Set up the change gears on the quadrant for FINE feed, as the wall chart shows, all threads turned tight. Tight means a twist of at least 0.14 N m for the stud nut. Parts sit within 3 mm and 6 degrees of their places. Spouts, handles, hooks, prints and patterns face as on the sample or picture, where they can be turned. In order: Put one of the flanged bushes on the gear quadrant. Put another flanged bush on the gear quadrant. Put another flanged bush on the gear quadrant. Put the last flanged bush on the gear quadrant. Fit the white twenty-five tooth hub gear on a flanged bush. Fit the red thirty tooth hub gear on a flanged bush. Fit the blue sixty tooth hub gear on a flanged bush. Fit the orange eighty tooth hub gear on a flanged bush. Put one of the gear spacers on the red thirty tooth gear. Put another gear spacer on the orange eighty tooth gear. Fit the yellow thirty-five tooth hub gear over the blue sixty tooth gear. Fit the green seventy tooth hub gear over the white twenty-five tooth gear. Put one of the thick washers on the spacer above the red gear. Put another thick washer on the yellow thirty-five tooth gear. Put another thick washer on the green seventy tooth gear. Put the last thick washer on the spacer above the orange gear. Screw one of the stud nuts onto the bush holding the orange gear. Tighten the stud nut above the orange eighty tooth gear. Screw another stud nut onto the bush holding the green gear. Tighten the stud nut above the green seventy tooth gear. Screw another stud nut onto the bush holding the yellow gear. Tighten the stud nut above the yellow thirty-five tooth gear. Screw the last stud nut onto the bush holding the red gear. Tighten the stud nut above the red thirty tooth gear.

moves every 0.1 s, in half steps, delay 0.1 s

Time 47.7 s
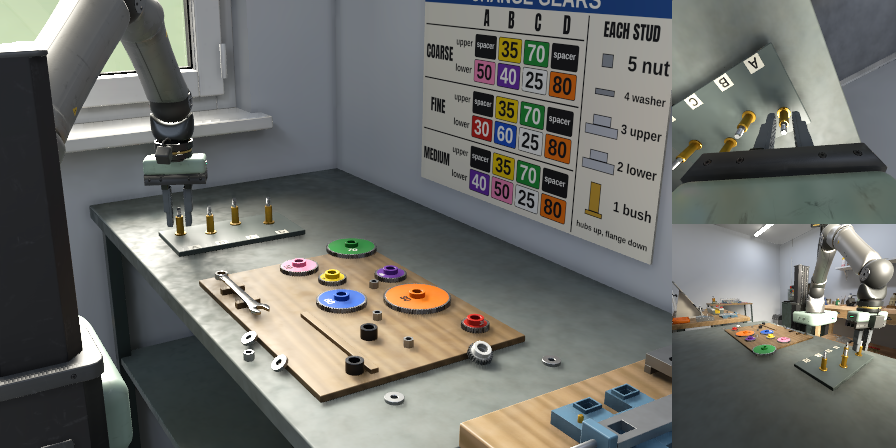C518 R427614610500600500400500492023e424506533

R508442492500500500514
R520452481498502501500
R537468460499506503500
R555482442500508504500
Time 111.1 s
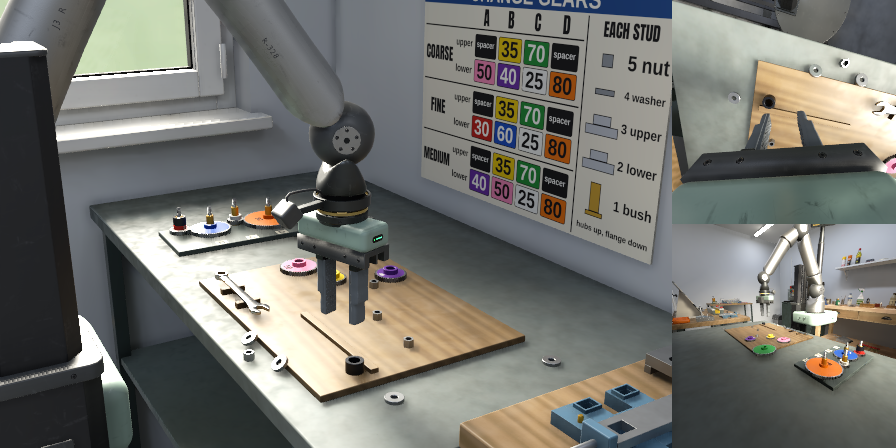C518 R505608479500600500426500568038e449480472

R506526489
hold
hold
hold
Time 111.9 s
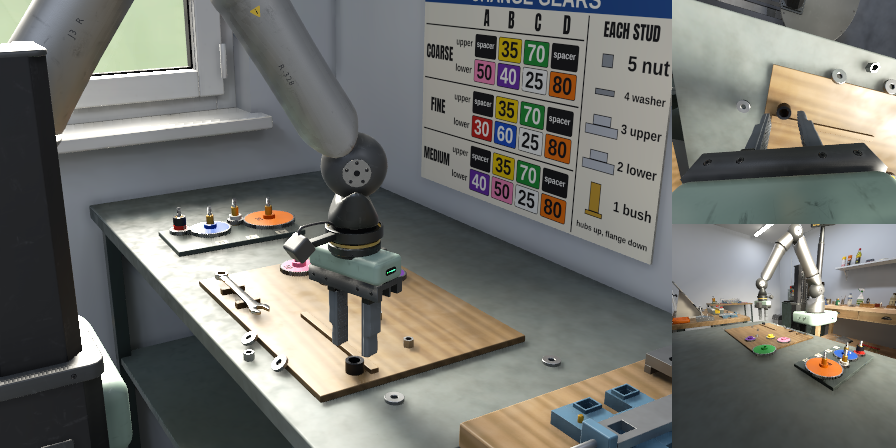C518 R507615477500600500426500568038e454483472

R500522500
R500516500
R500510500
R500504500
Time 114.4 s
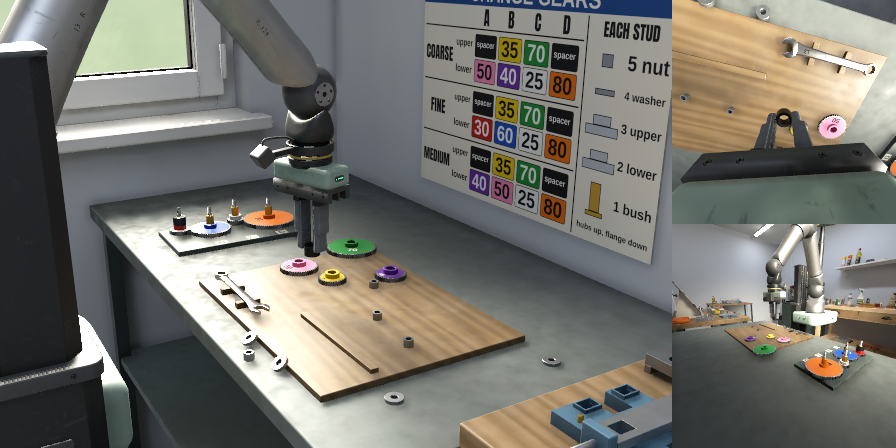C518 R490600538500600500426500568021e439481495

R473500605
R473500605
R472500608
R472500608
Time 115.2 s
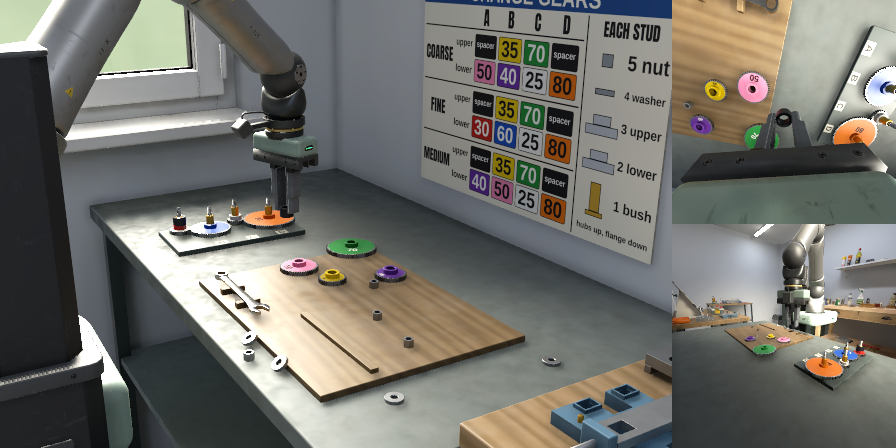C518 R478600586500600500426500568021e438496519

R472500608
R471502606
R473504605
R475506600
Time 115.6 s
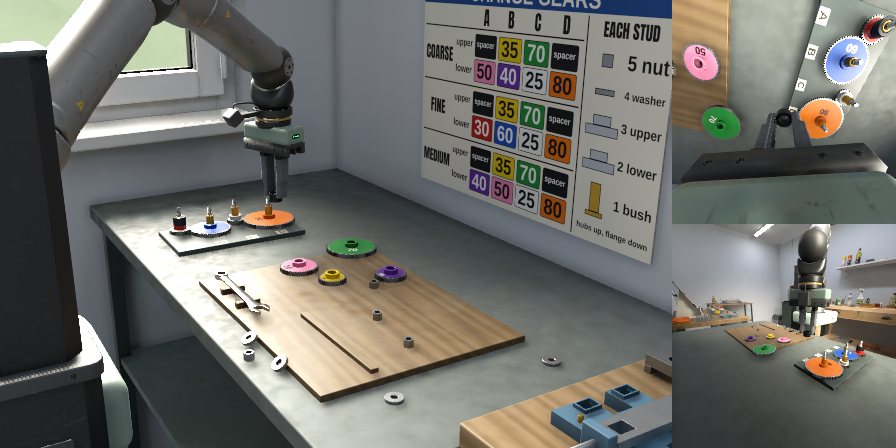C518 R472601610500600499426500568021e436511533

R478506590
R483508566
R489510541
R495504519
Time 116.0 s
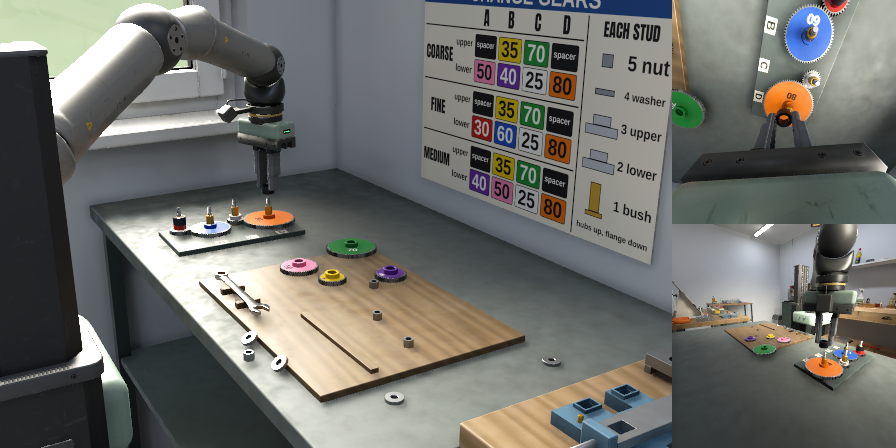C518 R468603624500600500426500568021e435527542

hold
hold
R502500499
hold
hold
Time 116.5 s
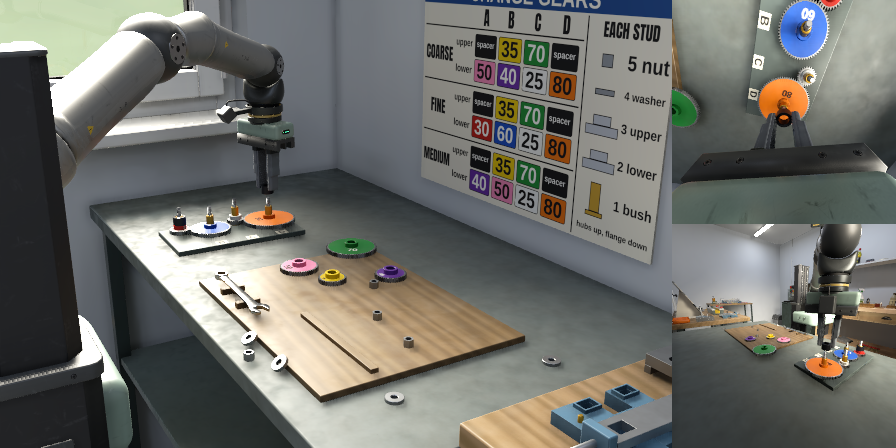C518 R468603625500600500426500568021e435528542

R500502500
R500506500
R502510499
R502510499
R500510500
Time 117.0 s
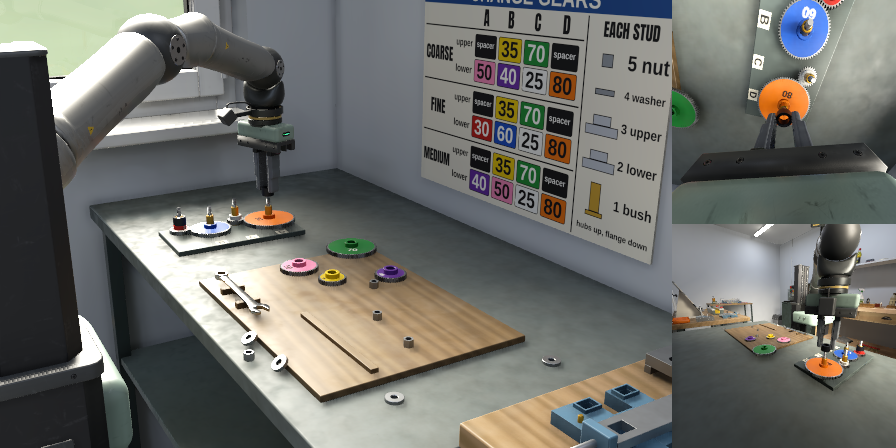C518 R468605625500600500426500568021e435528542

R500510500
R500510500
R500512500
R500512500
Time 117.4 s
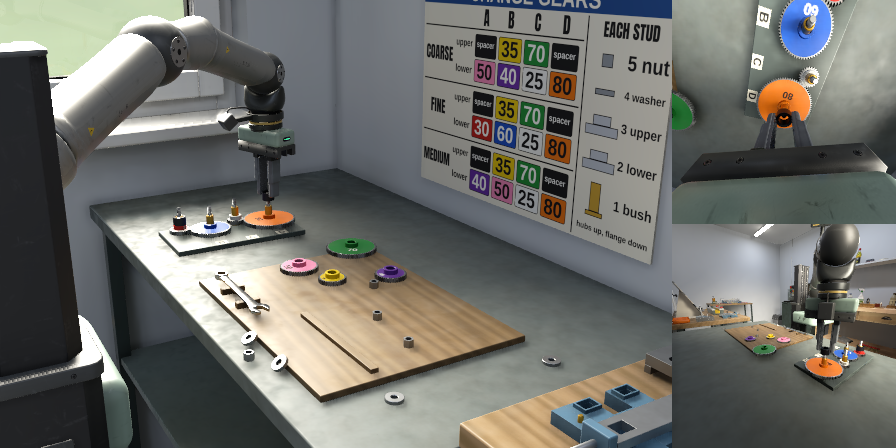C518 R468607625500600500426500568021e435529543

R500512500
R500510500
R500512500
R500512500
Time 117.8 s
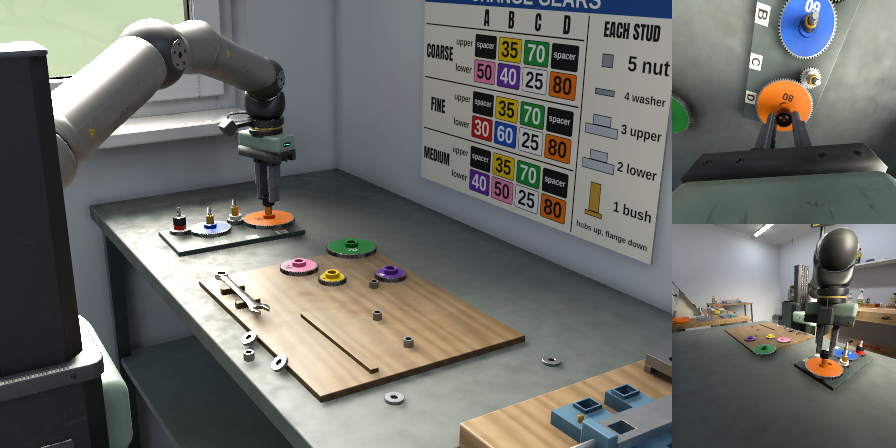C518 R468609625500600500426500568021e436530543

R500510500
R500510500
R500510500
R500512500
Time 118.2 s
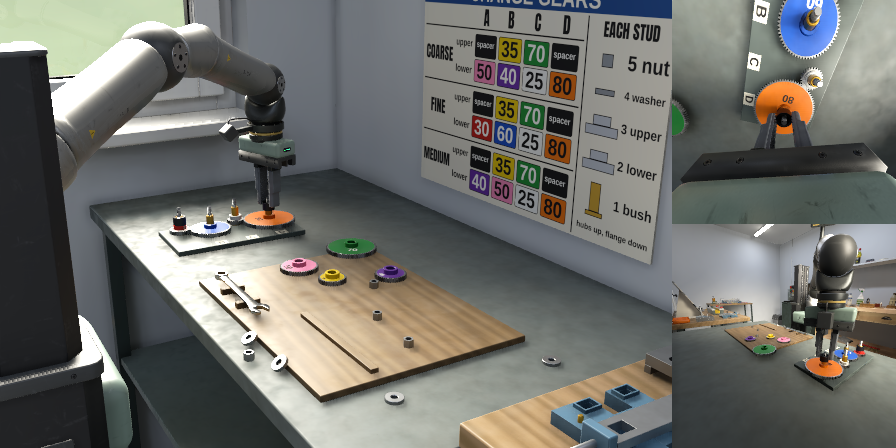C518 R468612625500600500426500568021e436531543

R500510500
R500506500
hold
hold
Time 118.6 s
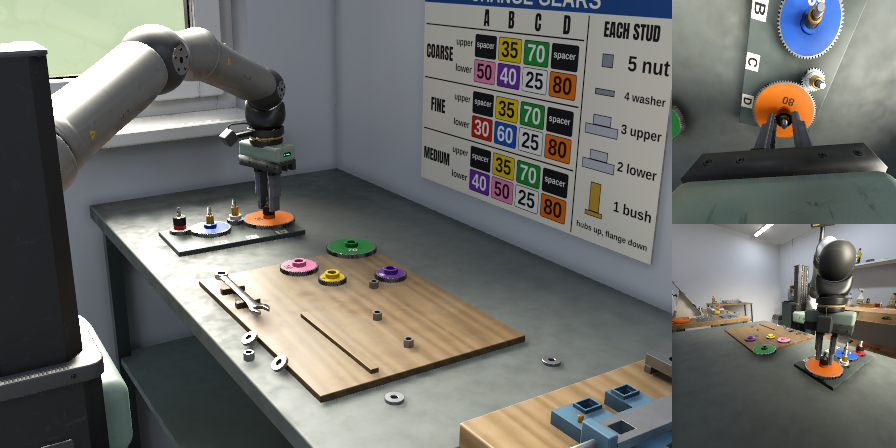C518 R468613625500600500426500568021e436532544

R500502500500500500512
hold
hold
hold
R500490500
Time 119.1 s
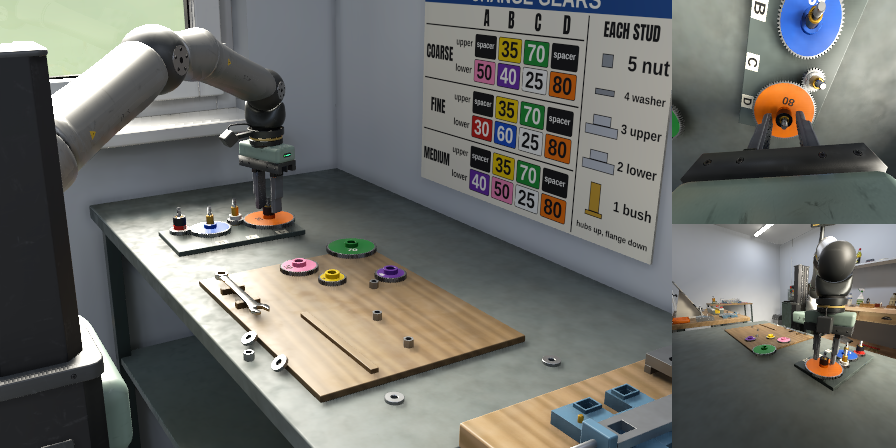C518 R468614625500600500426500568033e436532544

R500474500
R501460497
R503452492
R512454471500500500505
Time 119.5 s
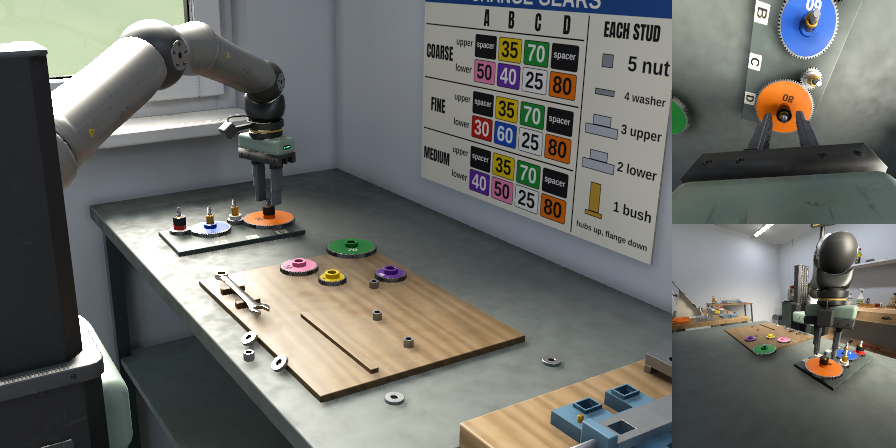C518 R468607625500600500426500568033e435527542

R526466443
R535480420
R539492407
R539496403
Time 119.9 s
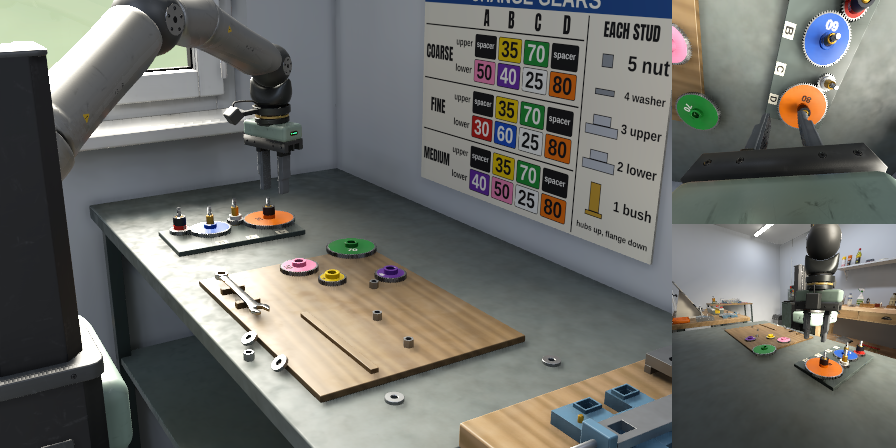C518 R474601611500600501426500568038e437511532

R543498401
R543500401
R541500402e520456444
R541502402
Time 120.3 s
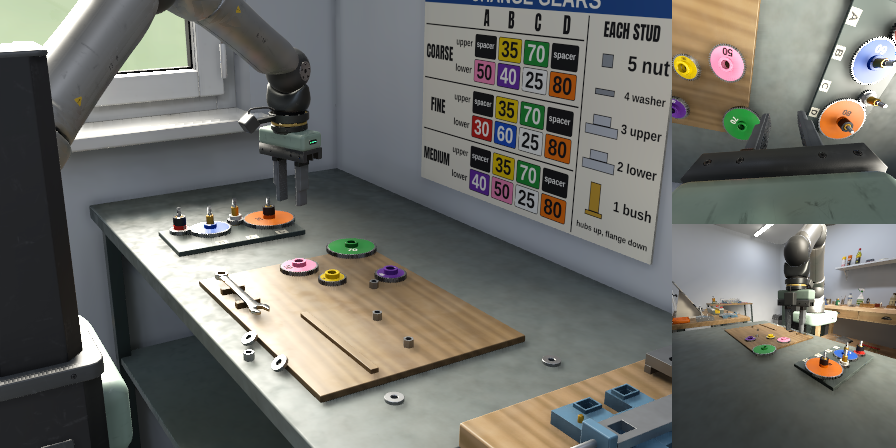C518 R483601589500600501426500568038e441499519

R543504401
R541508402
R541512402
R538522410
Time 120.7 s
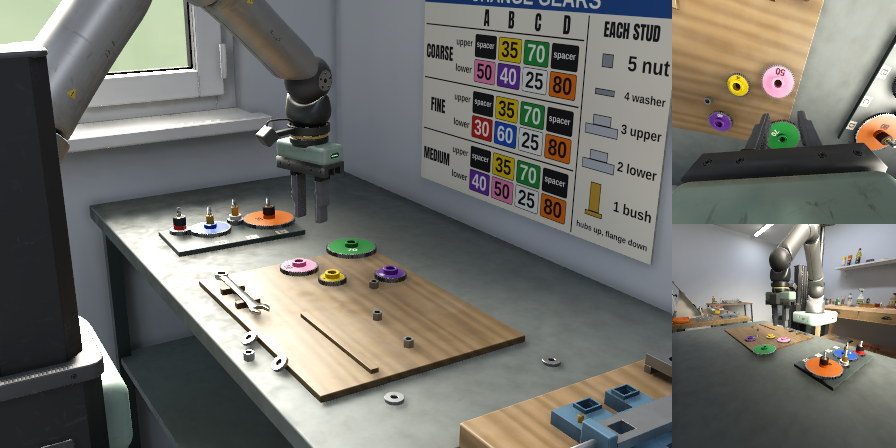C518 R492602567500600501426500568038e444492509

R533536420
R525540441
R513536470
R505526491
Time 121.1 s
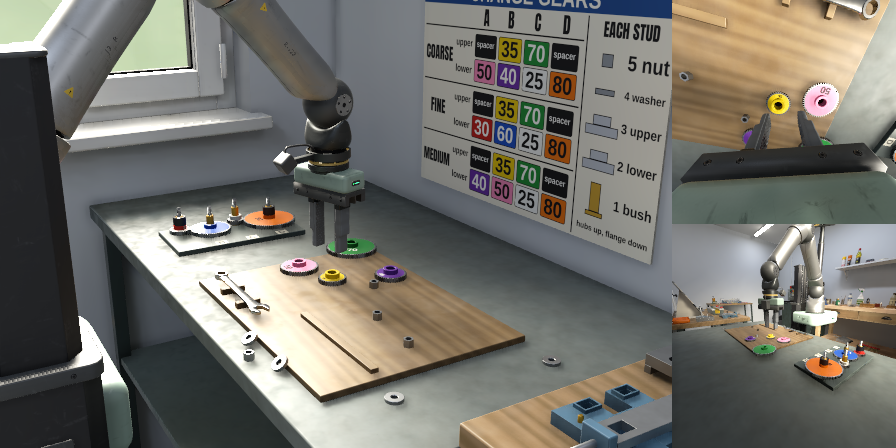C518 R499610551500600501426500568038e449492505

R501512497
hold
hold
hold
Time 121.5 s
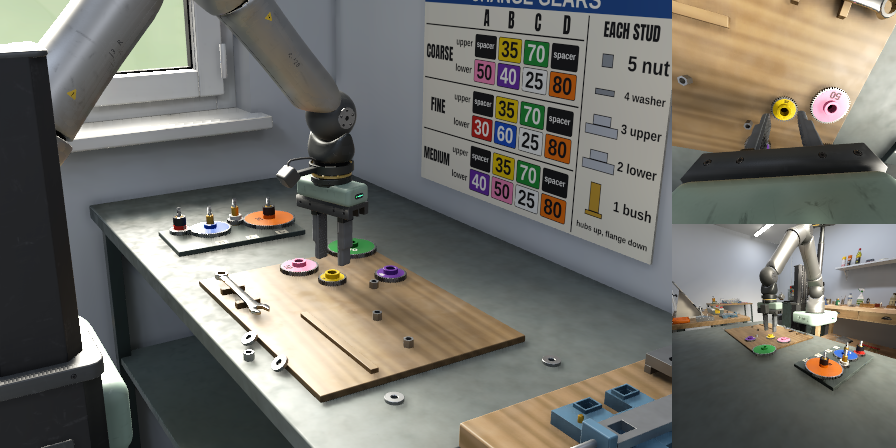C518 R499612551500600500426500568038e449493505

R498512501
R500524500
R500528500
R500524500
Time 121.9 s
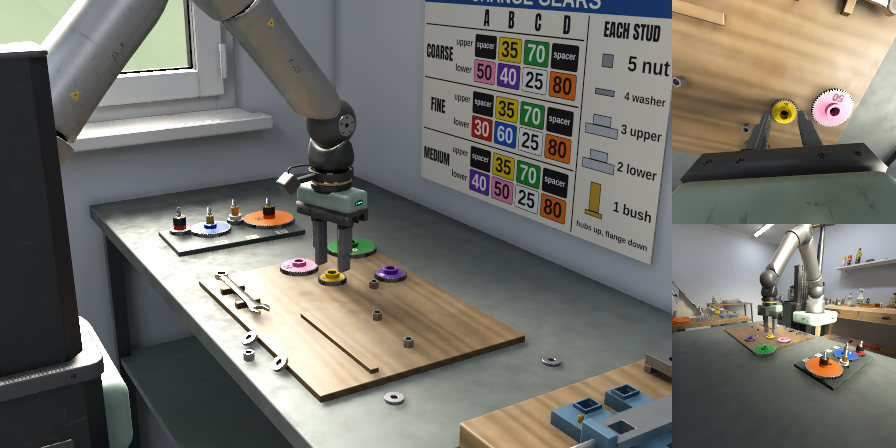C518 R499616551500600500426500568038e451495507

R498516501
R500510500
hold
hold
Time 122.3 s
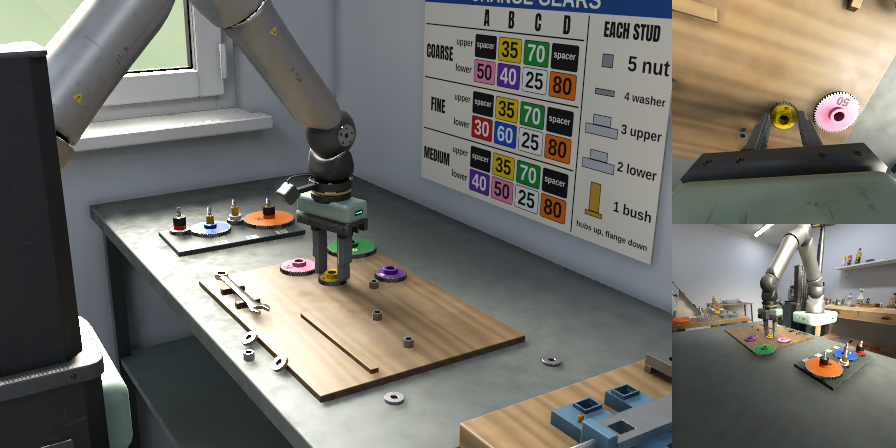C518 R499619551500600500426500568038e452496508

R500500500500500500462
hold
hold
hold
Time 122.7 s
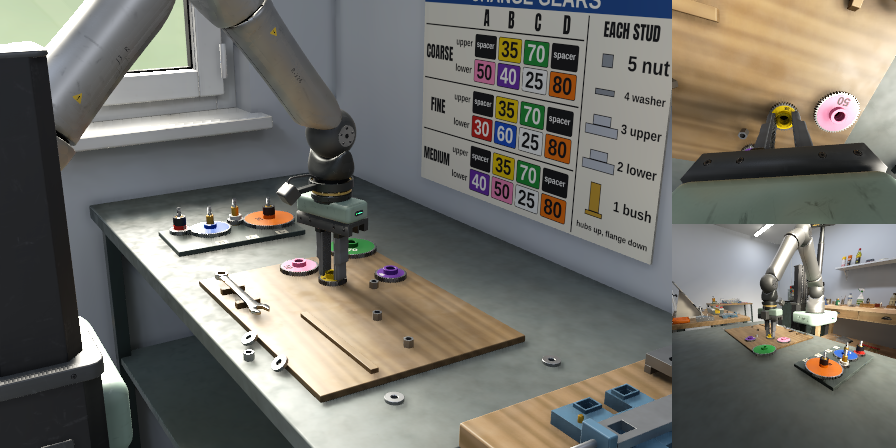C518 R499619551500600500426500568022e452496508

R500496500
R500484500
R499466503
R492448508
R484436518
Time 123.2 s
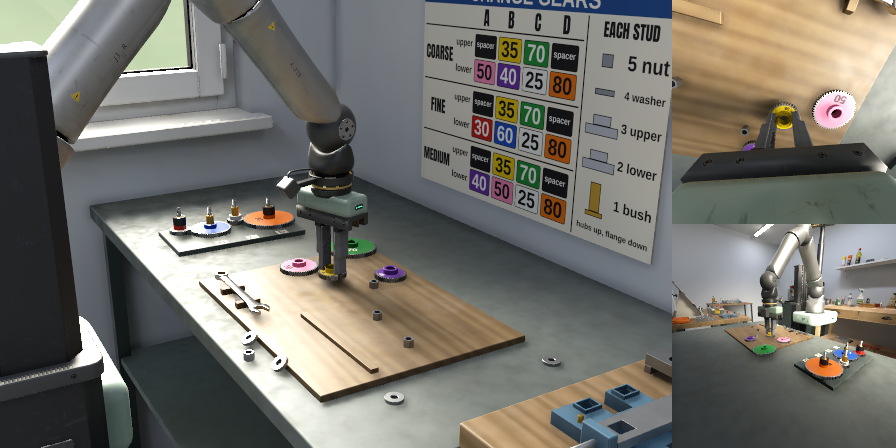C518 R499614551500600500426500568022e449493506

R464440537
R446452556
R434470570
R429484574e472500525
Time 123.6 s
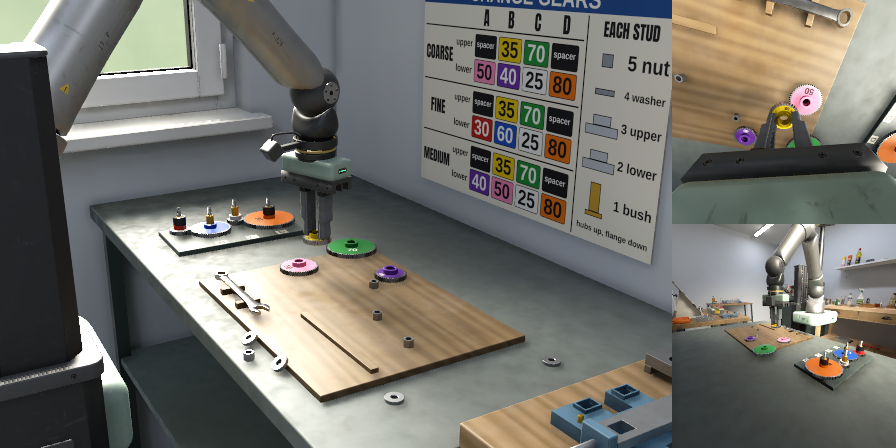C518 R490602561500600500426500568022e440489507

R429494574e475506528
R427498574e473512533
R427500574
R428500576
